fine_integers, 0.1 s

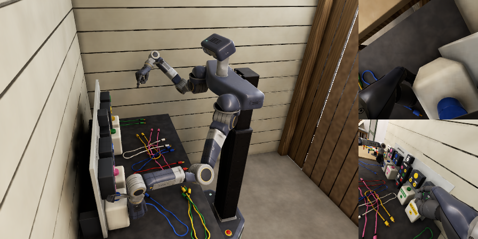R 406 -426 334, 12 32 -94, 76 58 29, 0, tips 33 78 94, 29 110 121, 6 41 64, -10 38 59, -22 37 54. L 571 366 75, 12 -77 -63, 11 -62 78, 0, tips 14 -47 120, 23 -52 124, 7 -56 125, -10 -43 56, -22 -42 51. Base. Camera 568 1183 1014, -22 -83 -51, -97 24 2
40630,-42623,33374,-13262,-27599,-5405,0,3265,7834,9433,2911,10972,12138,569,4061,6370,-977,3788,5870,-2209,3727,5428,57110,36600,7486,22445,1909,807,0,1428,-4728,11955,2327,-5170,12431,659,-5635,12504,-1003,-4311,5576,-2177,-4162,5133,0,0,0

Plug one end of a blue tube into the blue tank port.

40684,-42695,33298,-13256,-27585,-5428,0,3255,7864,9487,2905,10969,12140,572,4063,6361,-979,3794,5867,-2195,3729,5418,57011,36086,7199,22375,1783,934,0,1628,-4528,12155,2227,-4970,12331,559,-4935,12304,-1003,-4311,5676,-2138,-4160,5140,26,-7,-9
